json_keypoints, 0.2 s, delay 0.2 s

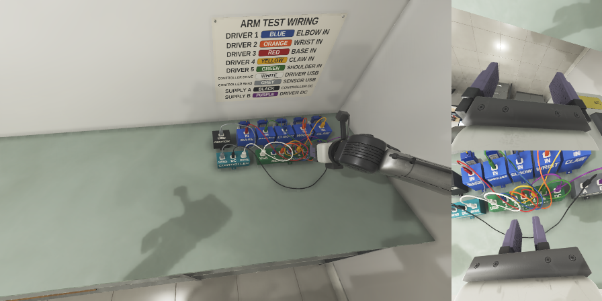R 535 -374 1013, 65 -5 -76, -7 -100 1, 23. L 311 366 1218, 0 0 -100, 0 -100 0, 94. Base. Head -10 52. Camera 234 -13 1471, 61 -11 -79, -17 -98 0
{"right": {"points": [456.3, -368.1, 1104.0, 536.2, -353.1, 1013.1, 533.1, -395.7, 1013.5]}, "left": {"points": [310.7, 365.6, 1338.3, 310.7, 308.6, 1218.3, 310.6, 422.6, 1218.3]}, "base": [0.0, 0.0, 0.000], "head": [-0.174, 0.906]}

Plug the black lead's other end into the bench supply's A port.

{"right": {"points": [432.1, -321.5, 1104.8, 513.3, -306.0, 1015.3, 510.4, -348.6, 1015.4]}, "left": {"points": [310.6, 365.5, 1337.9, 310.5, 308.5, 1218.0, 310.5, 422.5, 1217.9]}, "head": [-0.173, 0.906]}
